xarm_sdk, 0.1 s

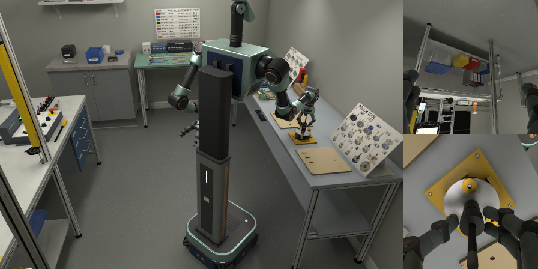R 548 -249 965, 1 0 -100, -28 96 0, 30, tips 0 -24 145, 12 23 147, -12 23 147. L -27 299 881, -76 10 -65, -14 -99 0, 126, tips 0 75 145, 12 -74 147, -12 -74 147. Base. Camera -1155 -889 1964, 61 58 -54, 68 -73 -1
right.set_servo_cartesian([547.7, -249.1, 965.1, -180.0, 0.8, -163.9])
right.set_gripper_position(206)
right.move_thumb(0.0, -24.3, 145.5)
right.move_index(11.5, 23.3, 146.6)
right.move_middle(-11.5, 23.4, 146.7)
left.set_servo_cartesian([-26.9, 298.8, 881.4, 179.7, 49.8, -8.2])
left.set_gripper_position(850)
left.move_thumb(0.0, 75.1, 145.5)
left.move_index(11.5, -74.1, 146.5)
left.move_middle(-11.5, -74.1, 146.5)
base.move(0.0, 0.0, 0.0)

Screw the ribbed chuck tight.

right.set_servo_cartesian([548.1, -248.8, 965.1, -179.6, 0.5, -134.1])
right.set_gripper_position(205)
right.move_thumb(0.0, -24.2, 145.4)
right.move_index(11.5, 23.6, 146.5)
right.move_middle(-11.5, 23.1, 146.6)
left.set_servo_cartesian([-26.9, 298.9, 881.4, 179.7, 49.8, -8.2])
base.move(0.1, 0.0, 0.0)
